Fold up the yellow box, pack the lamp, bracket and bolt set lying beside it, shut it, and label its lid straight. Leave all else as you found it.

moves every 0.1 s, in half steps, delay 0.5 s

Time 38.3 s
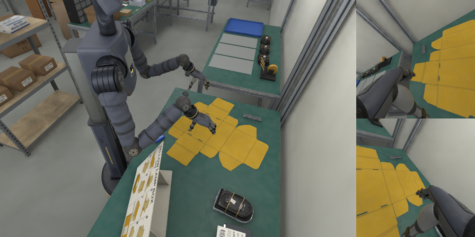C546 R534701423500600500600500505096t515488623i521606624m504606625r487607622l472604602e451695390 L537704515500600500400500495096t515512623i521394624m504394625r487393622l472396602e449694545

hold
Lm500502500
Li498500500m500519499r500511501l500502501
Li496500500m500544485r500542494l502524507
Li495500500m502556462r502564467l506554496
Li496500500m502543456r503553448l507562469
Lm502520467r502526452l504540454
Ll502514464
Lm500502493r500500492l501500484
Lm500500495l501500497
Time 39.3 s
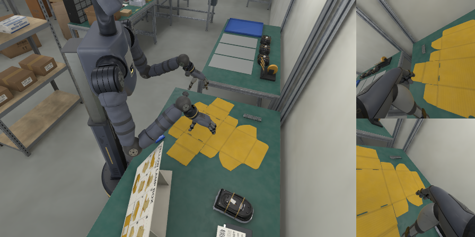C546 R534701423500600500600500505096t515488623i521606624m504606625r487607622l472604602e451695390 L537704515500600500400500495087t515512623i518395624m504425619r487420621l473409607e449694545

Rm500498500 Lr500499499l501500498
Ri498500500m500481499r500489501l500498501 Ll500500498
Ri496500500m500456485r500458494l502476507
Ri495500500m502444462r502436467l506446496 Ll500500498
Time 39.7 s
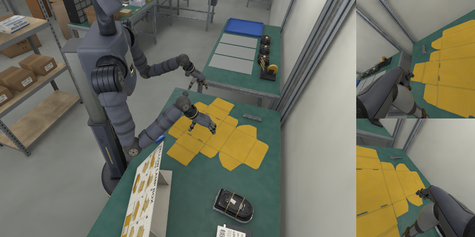C546 R534701423500600500600500505096t515488623i521606624m504606625r487607622l472604602e451695390 L537704515500600500400500495072t515512623i515395624m506457578r490460568l478461565e449694545

Ri496500500m502457456r503447447l507438468
Rm502480467r502475452l504460454
Rl502486464 Ll500500499
Rm500498493r500500493
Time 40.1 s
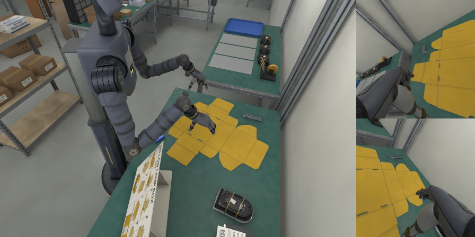C546 R534701423500600500600500505096t515488623i520606624m504596625r487601622l472603603e451695390 L537704515500600500400500495072t515512623i515395624m506456574r490460566l479461562e449694545

Rt500503501i500498501m500500495r500500498l501500497 Lt500497501i500502501
R496486499501492499500l501500498 L497486508497506491500
R487466496503478494500t500501500i500496501r500500499l500501496 L494466520493514479500t500499500i500504501
R482452493506468492500t500501500i500499500 L491454528492518472500t500499500i500501500
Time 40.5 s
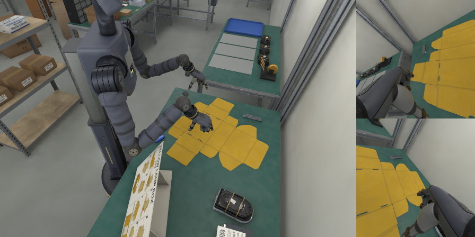C546 R534701423500600500600500505072t515488623i516605624m506544580r490540571l478538570e451695390 L537704515500600500400500495072t515512623i515395624m506456574r490460566l478461560e449694545

R480448494506466492500t500511502i500490502m500500499r500500498l500500497 L490450530492520469500t500489503i500510503m500500499r500500498l501499499
R482450493506466492500t500506501i500499500m501500500r500500499 L490450530491520467500t500494501i500501500m501500500r500500499l501500500
R485450493504466493500t500511502i500495501m500500499l501500499 L492452530489520469500t500489502i500505501m500500499l501500499
R483450494504466493500t500517502i500489501m500500497r500501498l501501498 L494452531491520470500t500482502i500512502m500500497r500500497l500500498
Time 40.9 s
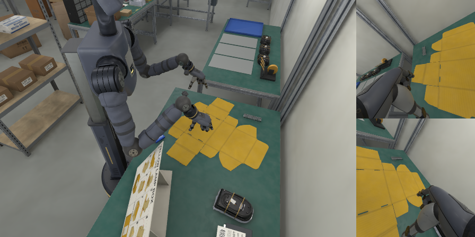C546 R534699423501600501600499510068t515490624i515603625m506544574r490540567l479538563e451695389 L537702516505600498400505498069t515510624i515397625m506456574r490460566l478461560e448694546

R483450494506466492500t499502499i499505498m500500501r500500501l500500501 L494452531491518470500t500500499i500496498m500500501r500500501l500500501
R482450493506466492500t500497498i499504497r500500501l500500501 L492454530491518470500t500501499i500496498r500500501l500500501
R483452491507468493500t500493498i499508497 L492454530492520469500t500501500i500498500m500500501r501500500l501500500
R485452493506468494500t500500499 L494454531491520467500t500504498i500491497m500500501r500500501l501500500
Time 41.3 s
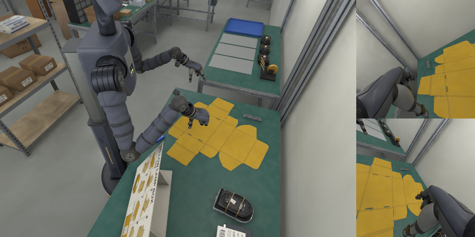C546 R530688422507600506593492535056t515497625i516592627m506544574r490540565l478539559e451692381 L535690522528596489405529512057t515504625i516407627m506456574r490460565l479461559e437692557

R483452494504466493500t500507499i500500499 L494454531489520469500t500501498i500498497
R485454493504468493500t501517500i501490501m500500498r500500498l500500498e520484486 L494456528491520470500t499499497i499499497l500500501e469438563
R486456494506470494500t500502497i500499498m500500499r500501500l501500500 L495460527491518473500t499494493i499507492e478440555
R486458494506470494500t500501493i500498494r500500501 L498460527492516474500t500489499i500509500m500500499r500500499l500500499e485474522
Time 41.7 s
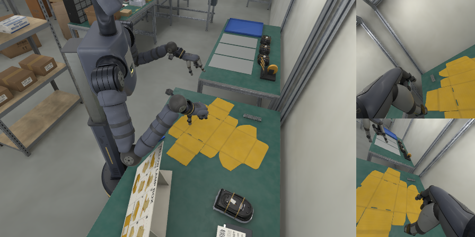C546 R526676421511599512580484557050t515502625i515590627m506543574r490540566l479539560e453688373 L535679528546586478417551523050t515498626i516411628m506457574r490460566l479461560e427687568

R485456493504470493500i499501492m500500501r500500501l500500501 L498458530491516473500t500501500i500499501r500500499l500499500e496534467
R487458493504472493500t500500494i500498492e519474473 L495460524491518473500t500500497i500502492m499500500r500500499l500499500e505560442
R493476496503484497500t500503497i500496497e509478478 L497474511495512483500t500501493i500501492m500500501r500500501l500500501e508536462
Rt500509497i501492500m500500498r500500498l500500498 L499492501t500498493i500502492
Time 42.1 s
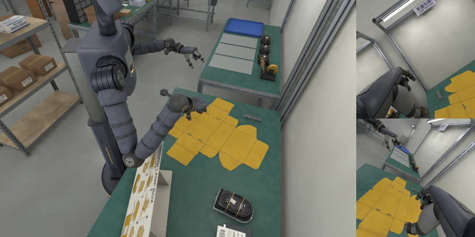C546 R523666419513597518563478575039t516511624i515586626m506544574r490540565l478539559e457684368 L534669534560571464435570530049t515497624i515410625m506457575r490460566l479461560e418675582

Rt499501499i500499500m499500500r500501500l501500500 Lt500495496i500501500
R499500501500500500500t500504499i501496499m500500499r500500499l501500499 Lt501486498i501513497m500500497r500500498l500500498
R500500500t501506499i501493498m500500497r500500497l501501498 Lt500498499i500501500m500500499r500500499l500500499 B500500499
Rt501510498i501489497r500500497l501500497 Lt500495499i500505499m500500498r500500498l500500498 B500500496
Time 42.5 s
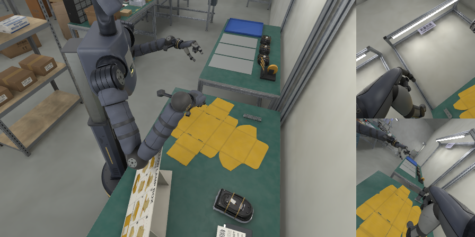C546 R520657418513596524544473585040t516510617i515584617m506544574r490540566l478539560e462680364 L533660540568556453453583532041t515493621i515416620m506457574r490460565l479460559e417677579

Rt500507499i500493499m500500497r500500497l501500497 Lt501494498i501506499m500500497r500500497l501500497 B501500489
Rt499491499i499509499m500499500r500500499l501500500 Lt500492498i501508498 B501500481
Ri499512499m500500504r500500502l500500503 Lt500507499i500493499m500500499r500500499l501500500 B501500475
R499500499 L500500497i499489500m500500504r500500502l500500502 B502500469
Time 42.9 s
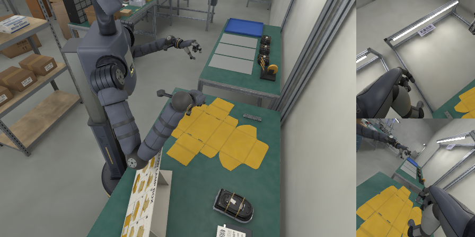C546 R520656418513596524544472585033t515514615i516580617m506544573r490540565l479539559e462679363 L533659540568556452454583532029t515484615i516423616m506457573r490460565l478461559e417679577

Rt500496500l500500502 Lm500500504 B502500462
R500500497r500500502l500500501 L501500499r500500502l500500502 B502500456
Lr500500502 B503500451
B503500446
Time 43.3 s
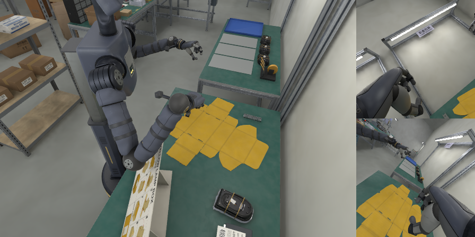C546 R518657414514596524548473584027t515518614i516576615m506543570r490540562l479539556e459679362 L537660535566556449455583534021t516478613i516429614m506457570r490460562l479461556e421679577

L501500499 B503500441
B504500436
L499498499 B504500432
R499500499 B504500428
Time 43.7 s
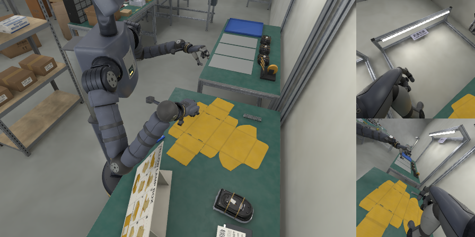C546 R512657402517596522557472577038t515511613i515583614m506544574r490540565l479539559e448679358 L545660519559556442460583539037t515489614i515417614m506457574r490460565l479461559e434679576

B504500425
B504500422
B504500420
B505500419
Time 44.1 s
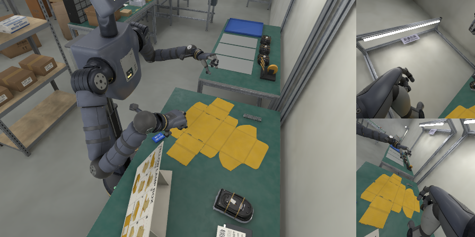C546 R499657384520596518571472565038t515511613i515583614m506544574r490540566l479539559e429679353 L554660494547556432468583546038t515489614i515417614m506457574r490460566l479461559e455679570

B505500418
B505500417
L499500499 B504500416
B504500417
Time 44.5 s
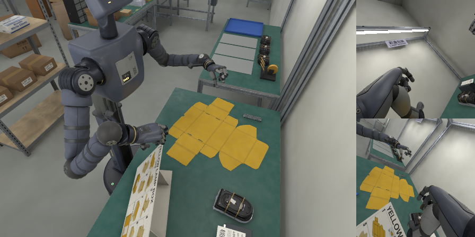C546 R479657367524596513584472547038t515511613i515583614m506544574r490540566l479539559e404679353 L558659460530556423480583552038t515489614i515417614m506457574r490460566l479461559e480679558

B505500419
B505500421
B504500423
B504500426
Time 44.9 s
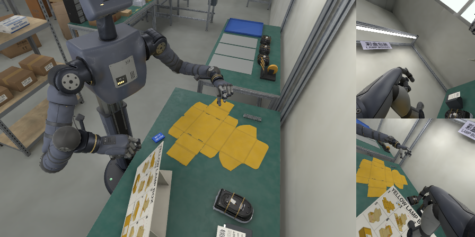C546 R454657353527596507593472524038t515511613i515583614m506544574r490540566l479539559e378679359 L554660424509556418493583556038t515489614i515417614m506457574r490460566l479461559e502679539

B504500429
B504500433
L501500501 B504500438
B504500443
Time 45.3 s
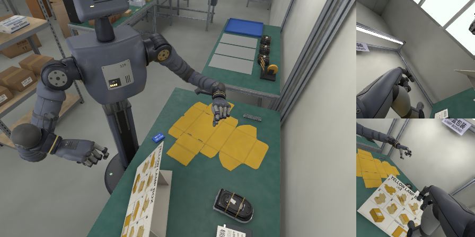C546 R427657347528596500596472500038t515511613i515583614m506544574r490540566l479539559e355679371 L541659390489556418507583556038t515489614i515417614m506457574r490460566l479461559e520679514

B503500448
R501500501 B502500453
R501500501 B502500459
L500498503 B502500466
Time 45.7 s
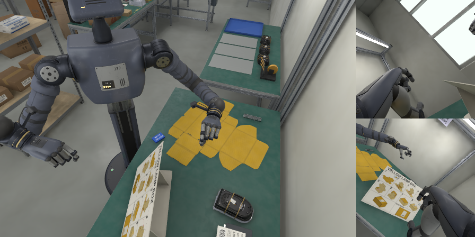C546 R403657347527596494594472480038t515511613i515583614m506544574r490540566l479539559e337679386 L523659365471556422519583553038t515489614i515417614m506457574r490460566l479461559e529679490

L501500501 B502500473
B502500479
L503500500 B501500485
R503500500 B500500492
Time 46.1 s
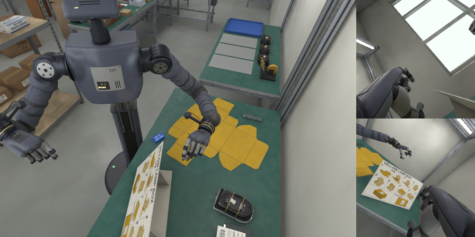C546 R386657350526596490590472465038t515511613i515583614m506544574r490540566l479539559e326679400 L508660349460556428527583549038t515489614i515417614m506457574r490460566l479461559e533679471

B498500498
R501498501 B490500500
B477500501
L500496508 B464500501
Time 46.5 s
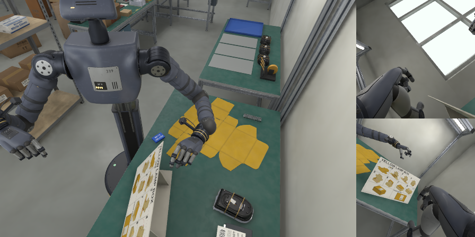C546 R377657352525596488587472458038t515511613i515583614m506544574r490540566l479539559e321679408 L499660342454556431531583547038t515489614i515417614m506457574r490460566l479461559e533679460

B454500502
B446500502
B441500502
B439500501
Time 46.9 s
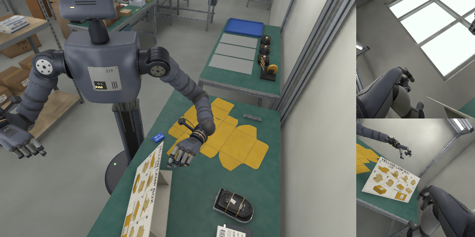C546 R376657355525596488586473457038t515511613i515583614m506544574r490540566l479539559e320679411 L498660343453556432531583547038t515489614i515417614m506457574r490460566l479461559e533679460

B439500501
B442500501
B448500501
B456500500
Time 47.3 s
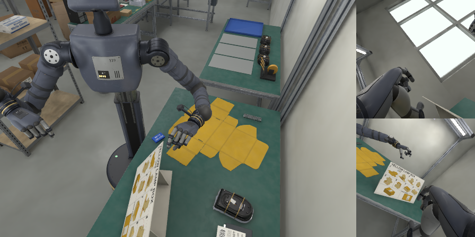C546 R375657377525596488586472458038t515511613i515583614m506544574r490540566l479539559e319678431 L496659366453556432531583546038t515489614i515417614m506457574r490460566l479461559e532679479

B466500500
B478500500
L500504492
B499500504
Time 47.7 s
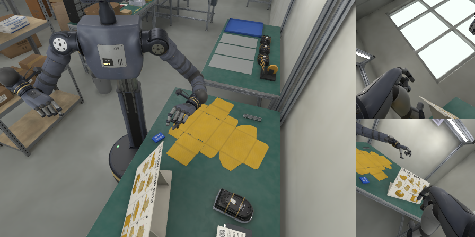C546 R373656404525596488586472458038t515511613i515583614m506544574r490540566l479539559e317679457 L495659393454556431531583546038t515489614i515417614m506457574r490460566l479461559e530679506

B501500512
B500500523
L503498506 B500500534
R503498506 B500500545
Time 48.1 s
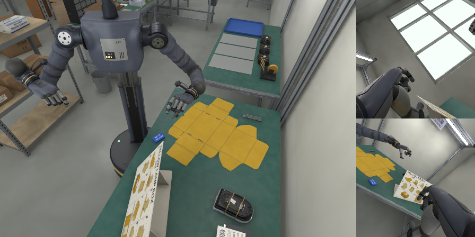C546 R373656418525596487586472458038t515511613i515583614m506544574r490540566l479539559e316679473 L494659407454556431531583546038t515489614i515417614m506457574r490460566l479461559e529679522

L503500503 B500500553
B500500560
R501500496 L501502499500498500500 B500500566
B500500572
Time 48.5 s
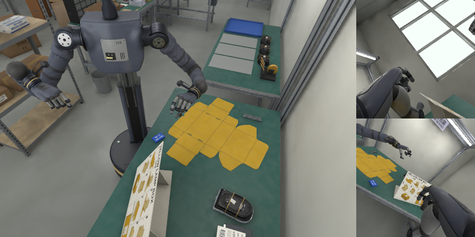C546 R378657414525596489588472462038t515511613i515583614m506544574r490540566l479539559e318679469 L500660409457556429529583548038t515489614i515417614m506457574r490460566l479461559e529679527

B499500575
L500498503 B499500577
B500500578
B500500577
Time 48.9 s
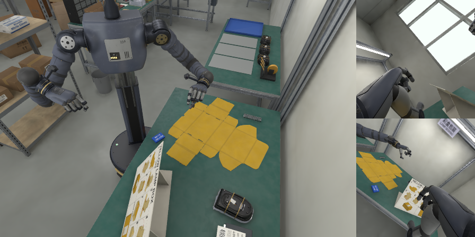C546 R397657409527596494594472478038t515511613i515583614m506544574r490540566l479539559e328679454 L519660425470556423520583552038t515489614i515417614m506457574r490460566l479461559e527679544

R500500500 B500500574
B500500570
B500500565
B500500558
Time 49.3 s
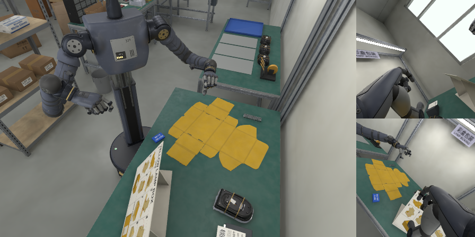C546 R425657407528596500596472500038t515511613i515583614m506544574r490540566l479539559e346678435 L538659452489556418507583556038t515489614i515417614m506457574r490460566l479461559e519679569

B500500551
B500500542
B500500532
R499500499 L499500499 B500500522
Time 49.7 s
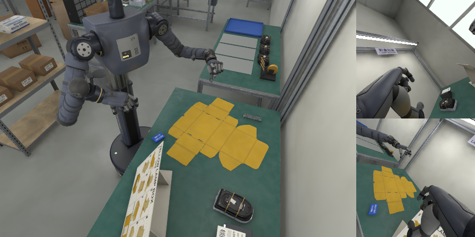C546 R450657411527596506594473522038t515511613i515583614m506544574r490540566l479539559e368678421 L551659480508556418494583556038t515489614i515417614m506457574r490460566l479461559e506679591

R497500497 B499500512
R496500499 L499500496500502500500
hold
hold
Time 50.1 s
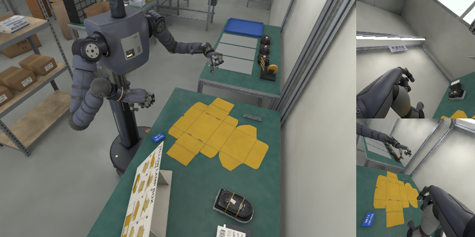C546 R467657418526596510589473536038t515511613i515583614m506544574r490540566l479539559e386678414 L556659500520556420486583554038t515489614i515417614m506457574r490460566l479461559e494679604

hold
hold
R500500500
hold
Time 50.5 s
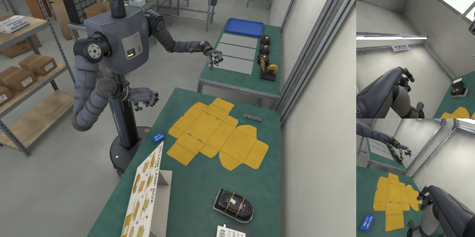C546 R469656419525596511588473538038t515511613i515583614m506544574r490540566l479539559e390678413 L556659504522556420485583554038t515489614i515417614m506457574r490460566l479461559e490679607

hold
R500502500 L500502500
R500512500e500512500 L500512500e500512500
R500524500e501524499 L500524500e500524500
R500534500e501534499 L500534500e501536501
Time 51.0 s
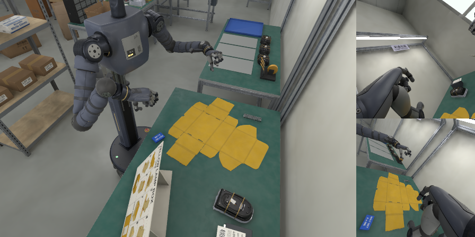C546 R469657419525596511588472538038t515511613i515583614m506544574r490540566l479539559e390678413 L557660504522556420485583554038t515489614i515417614m506457574r490460566l479461559e490679607

R500542500e499542501 L500542500e499542499
R500552500e494546506 L500552500e493548496
R500550500e496546507 L500550500e496546496
R500542500e499542501 L500544500e499542499
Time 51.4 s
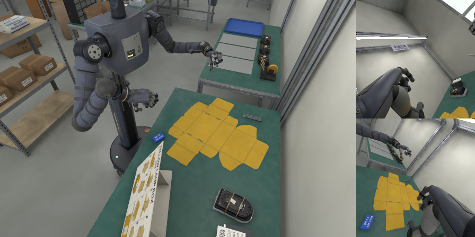C546 R469659419525596511588473538038t515511613i515583614m506544574r490540566l479539559e389680413 L556662504522556420485583554038t515489614i515417614m506457574r490460566l479461559e490680606

R500540500e500540500 L500540500e500540500
R500538500e501538499 L500536500e501538501
R500538500e501538499 L500536500e501538501
R500538500e500538500 L500538500e501538501
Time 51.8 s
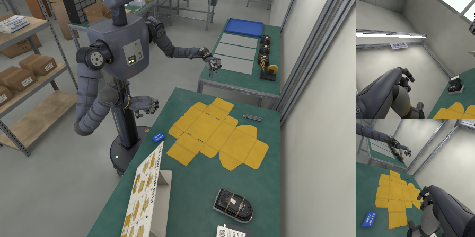C546 R469669419525596511588472538038t515511613i515583614m506544574r490540566l479539559e389689414 L556672504522556420485583554038t515489614i515417614m506457574r490460566l479461559e489689606

R500536500e501538499 L500538500e501538501
R500540500e500540500 L500540500e500540500
R500540500e500540500 L500540500e500540500
R500538500e500540500 L500538500e500540500
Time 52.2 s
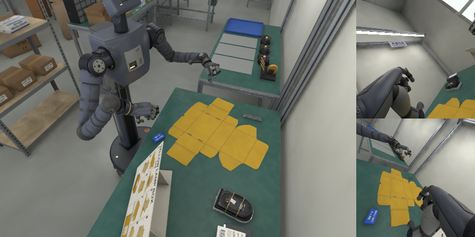C546 R469678419525596511588472538038t515511613i515583614m506544574r490540566l479539559e389698414 L556681504522556420485583554038t515489614i515417614m506457574r490460566l479461559e489698606

R499536501e501538499 L500536500e501538501
R499538501e499538499 L500538500e501538501
R500538500e500538497 L500538500e501538501
R500530500e506536494 L499530501e504536504
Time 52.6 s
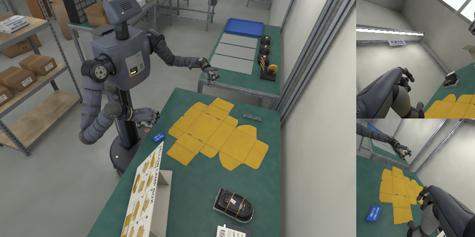C546 R469687419525596511588472538038t515511613i515583614m506544574r490540566l479539559e389707414 L557690504522556420485583554038t515489614i515417614m506457574r490460566l479461559e489707606

R500518500e507526493 L500518500e506524506
hold
hold
hold
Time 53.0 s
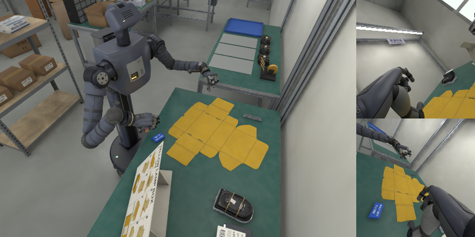C546 R469695419525596511588472538038t515511613i515583614m506544574r490540566l479539559e389715414 L557698504522556420485583554038t515489614i515417614m506457574r490460566l479461559e489716606

hold
hold
R520514517499496501500t500501499i500499500 L497516511513508499500t500499499
R538528536497492506500t500505499i500495499m500500499r500500499 L495530521524516499500t500495499i500504499m500500499r500500499
